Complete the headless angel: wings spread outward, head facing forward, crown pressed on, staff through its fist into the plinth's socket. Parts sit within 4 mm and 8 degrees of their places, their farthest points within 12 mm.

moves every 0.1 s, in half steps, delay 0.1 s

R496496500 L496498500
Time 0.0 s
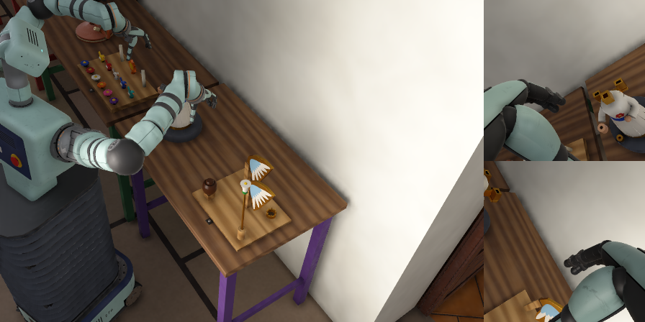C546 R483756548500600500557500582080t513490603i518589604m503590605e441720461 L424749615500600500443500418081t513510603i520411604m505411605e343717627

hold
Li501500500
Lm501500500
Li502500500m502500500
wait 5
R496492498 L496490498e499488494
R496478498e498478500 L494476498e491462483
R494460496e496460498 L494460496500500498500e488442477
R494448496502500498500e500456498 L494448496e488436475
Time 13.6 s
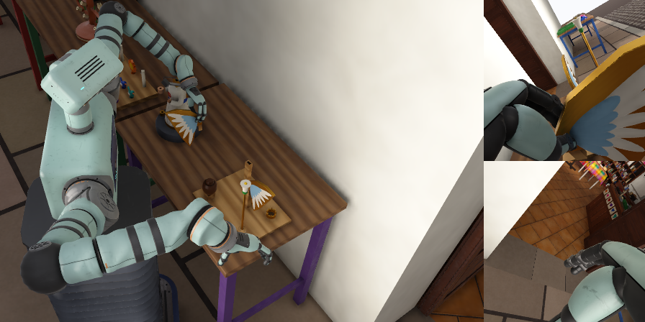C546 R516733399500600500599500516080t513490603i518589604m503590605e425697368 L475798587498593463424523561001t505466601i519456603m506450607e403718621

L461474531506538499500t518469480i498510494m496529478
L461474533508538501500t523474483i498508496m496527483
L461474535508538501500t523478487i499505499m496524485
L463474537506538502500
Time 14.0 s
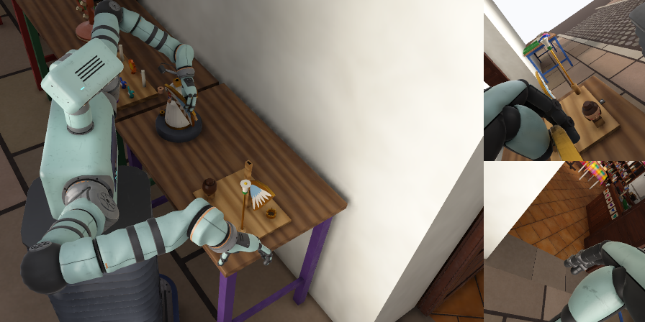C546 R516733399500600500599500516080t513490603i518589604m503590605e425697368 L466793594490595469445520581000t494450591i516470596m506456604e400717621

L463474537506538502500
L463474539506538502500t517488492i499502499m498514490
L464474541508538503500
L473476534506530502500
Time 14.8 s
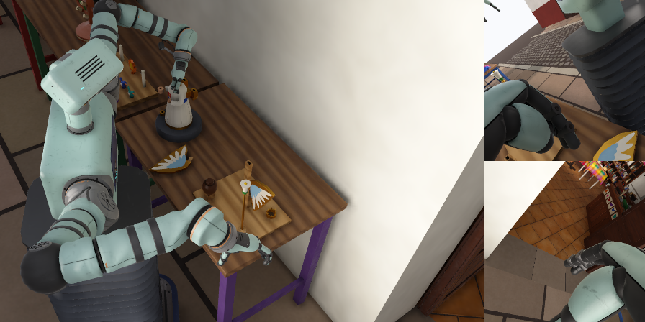C546 R516733399500600500599500516080t513490603i518589604m503590605e425697368 L453785608478596483482514597000t499442589i515475595m505465601e400717621

Lt515495498i501496503m500509494
Lt514501503i502494505m501506497
Lt510501502i502492505m501504497
Lt511513510i505478509m503494502
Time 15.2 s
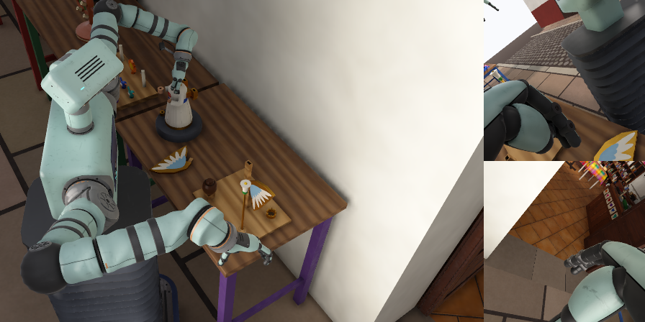C546 R516733399500600500599500516080t513490603i518589604m503590605e425697368 L453786608477596483483513598000t497445591i516471598m504465601e400717621

Lt509541515i505454507m504472507
Lt510571506i504436494m502447505
Lt509574494i500442485m505427490
Lt508549486i497466486m500448486
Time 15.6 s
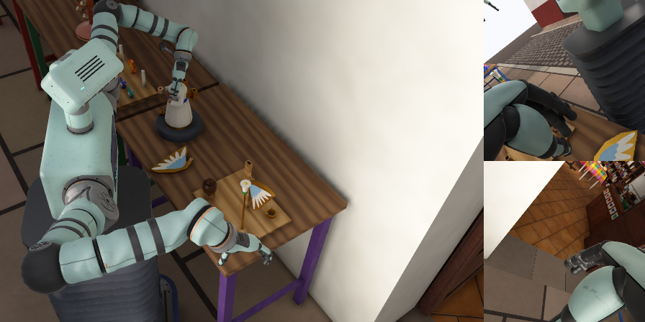C546 R516733399500600500599500516080t513490603i518589604m503590605e425697368 L453786608477596483483513598034t500481606i522428607m507441608e400717621

Lt506526486i496487492m498473486
Li497493494
Lt502505496m498497496
Lt502503497m498498497
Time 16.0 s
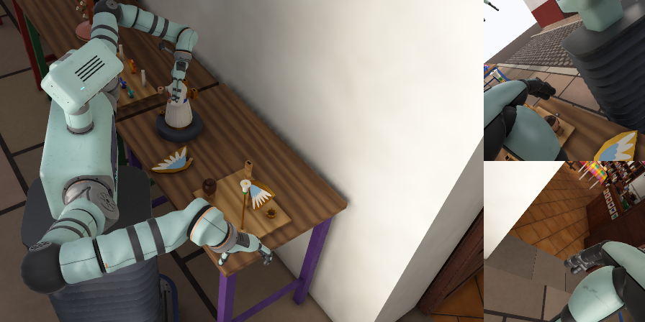C546 R516733399500600500599500516080t513490603i518589604m503590605e425697368 L453786608477596483483513598081t509529592i518394592m506390594e400717621

L498490498500502500500t503498501i500504503m499508505
L498478498500506500500m499507505
L499480494498514498500i500504504m499506505
L499500490496524496500t501498502i500503503m499504502
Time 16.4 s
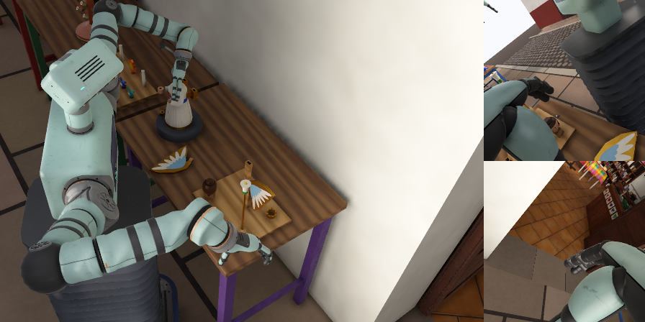C546 R516733399500600500599500516080t513490603i518589604m503590605e425697368 L453784608477596483485513598081t511529592i518393592m505394596e399716621

L499516488496532496500t501498502i500503503
L499524488496536498500t501498502i500504503
L501528488494538498500t500496502
L501528488494538496500t500494503i500506503m500504501
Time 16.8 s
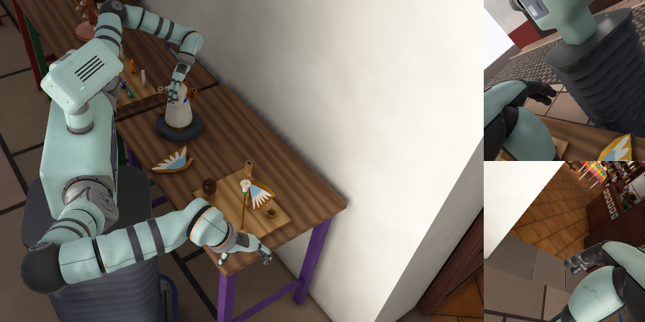C546 R516733399500600500599500516080t513490603i518589604m503590605e425697368 L453787606476596486508516598081t513526595i518397596m504398598e405717621

L499528486496536496500t500499500i500501500m500500501
L499528486496536496500t500495502i500505502m500502501
L499528486496538496500t500501499i500498499m500498499
L499528488496536496500m500499499
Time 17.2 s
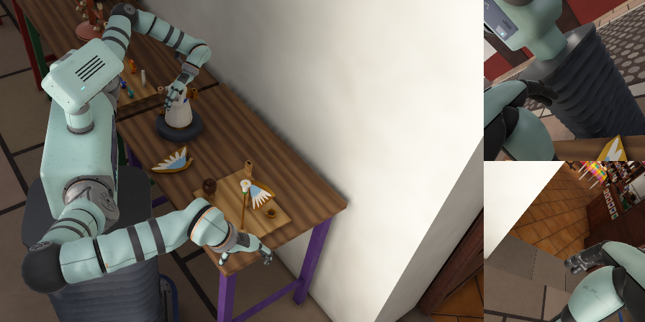C546 R516733399500600500599500516080t513490603i518589604m503590605e425697368 L454794603476596489536520591081t513522596i518401598m504399599e414720622

L499528488497536494500
L499526486495538494500
L499526486494538496500i500499500
L497528488496536496500e537508493
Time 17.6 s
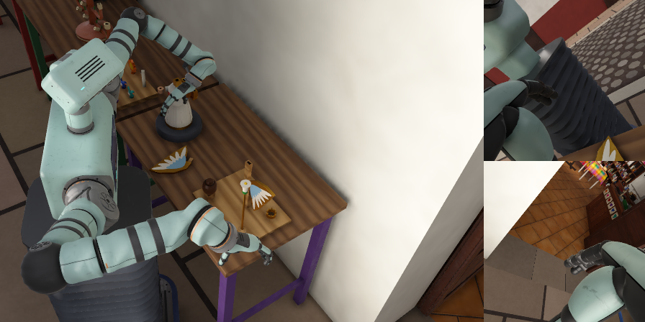C546 R516733399500600500599500516080t513490603i518589604m503590605e425697368 L454801600477597492561521576081t512522596i518399597m504398598e422723621

L497528488496536496500t501501500e533506493
L499526486496536496500e533510493
L499528486496536496500e531512493
L499528488497538494500e533512491
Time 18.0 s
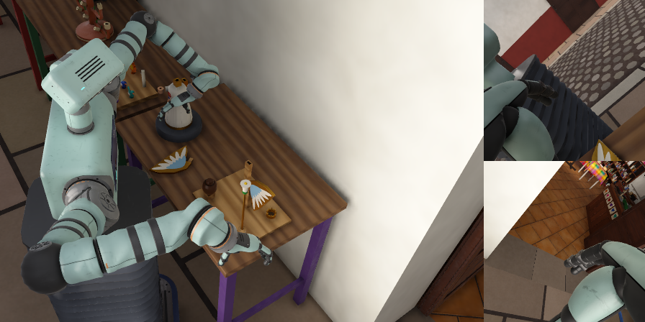C546 R516733399500600500599500516080t513490603i518589604m503590605e425697368 L454807598478597496580521556081t513523596i518398597m504398598e429725619

L499528488495538494500
L499526488494536496500
L499528488496536496500
L499528488496538496500
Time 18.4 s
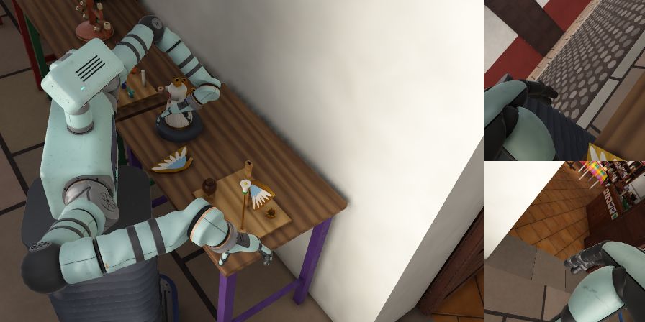C546 R516733399500600500599500516080t513490603i518589604m503590605e425696368 L455814595480598498593519530081t513523596i518399597m504398598e436728617

L499528488496538496500
L499528486496536496500
L497528486494536496500
L497528488495536494500
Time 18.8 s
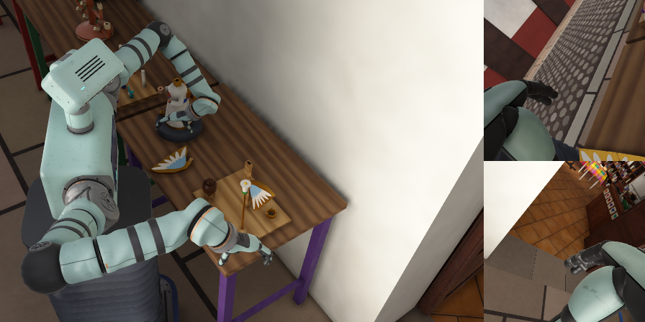C546 R516733399500600500599500516080t513490603i518589604m503590605e425696368 L455821592483599500599517501081t513523596i518399597m504398598e442731615

L497528490497536494500
L499528490496538496500
L499528488494538496500
L499528488494536496500
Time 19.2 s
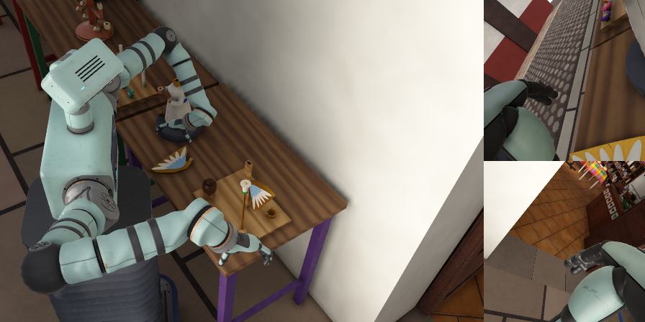C546 R516733399500600500599500516080t513490603i518589604m503590605e425696368 L455828590487599501595513472081t513523596i518399597m504398598e447734612

L499528488497536494500
L499528488497538494500
L497528488494538496500
L499528490494536496500
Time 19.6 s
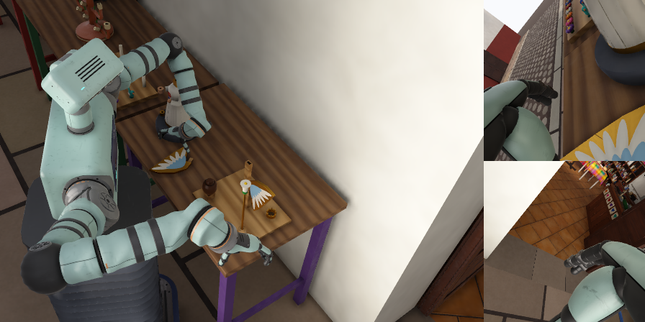C546 R516733399500600500599500516080t513490603i518589604m503590605e425696368 L455835587490600501584508446081t513523596i518399597m504398598e452738609

L499528490496536496500
L499526490496534496500
L499522490496530496500
L499516492496522496500
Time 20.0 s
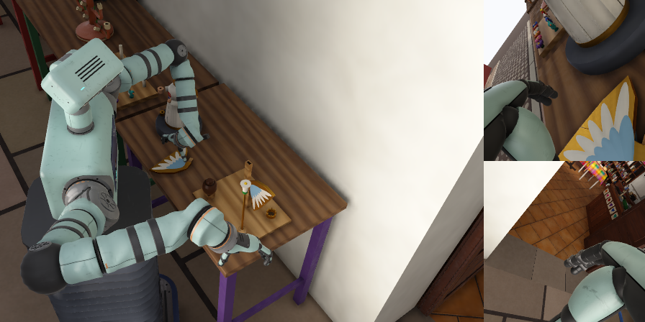C546 R516733399500600500599500516080t513490603i518589604m503590605e425696368 L455842585493600499566504425081t513523596i518399597m504398598e456742606

L498510496498514498500
hold
hold
hold
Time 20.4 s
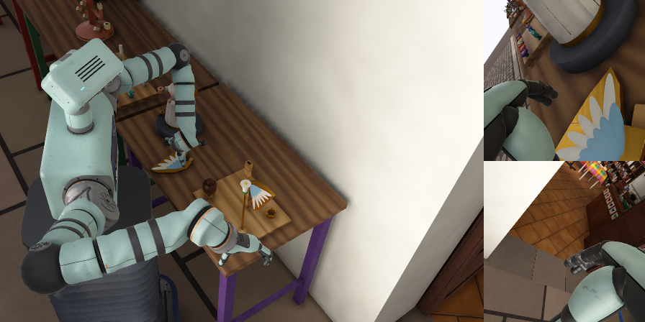C546 R516733399500600500599500516080t513490603i518589604m503590605e425696368 L456845583495600499557502418081t513523596i518399597m504398598e458744604

L496512504
L496526504
L494534503
L496536504
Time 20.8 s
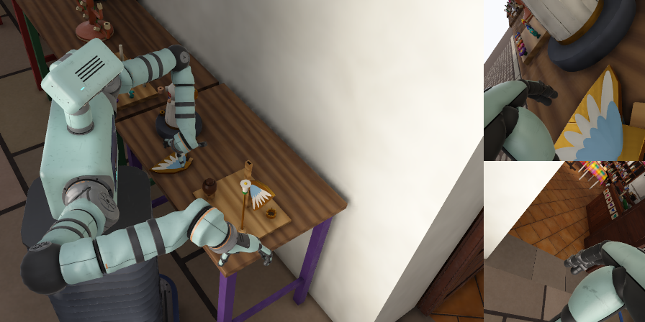C546 R516733399500600500599500516080t513490603i518589604m503590605e425696368 L455848584494600499557502418081t513523596i518399597m504398598e458746604

L496534504
L496530502
L498516500
hold
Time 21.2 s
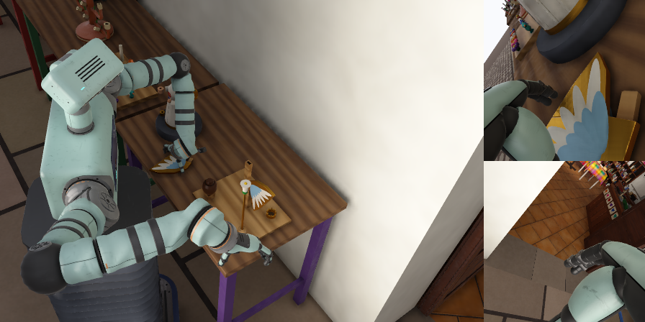C546 R516733399500600500599500516080t513490603i518589604m503590605e425696368 L455856584494600499557502418081t513523596i518399597m504398598e458752602

L498498500
hold
Lt500498502i500504503m500502502
Lt500495503i500506504m500504503
L498498500500498500500t500495503i500507504m500505503
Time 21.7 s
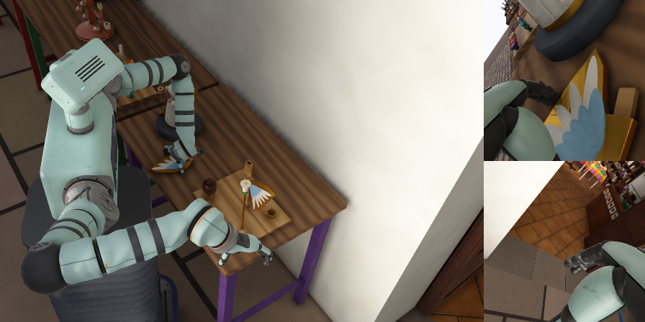C546 R516733399500600500599500516080t513490603i518589604m503590605e425696368 L455857584495600499557502418081t513522597i518400598m504399599e458753602

Lt500496502i500508504m500505503
Li500507504m500505503
Lt500498501m500504503
Lt500498501i500500499m500505503
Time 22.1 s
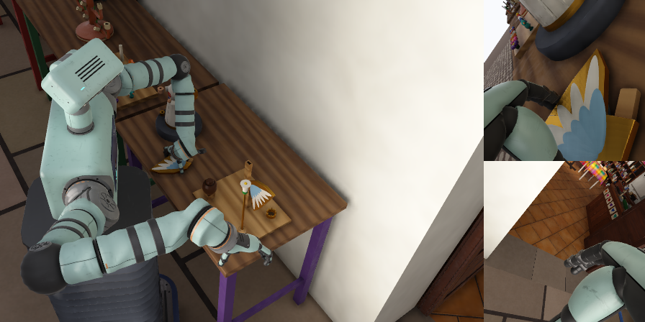C546 R516733399500600500599500516080t513490603i518589604m503590605e425696368 L455856584494600499558502418081t513518599i518408603m504405602e458753602

Lt500501500i500499499m500506503
Lt500502499m500507502
hold
Lm500508501
Lt500501499m500507501
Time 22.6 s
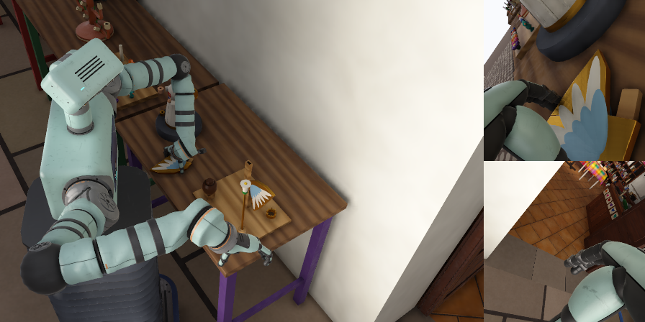C546 R516733399500600500599500516080t513490603i518589604m503590605e425696368 L454856584494600499558503418081t513519599i518407602m504406604e458753602

hold
Lm500505502
hold
hold
Lm500506501
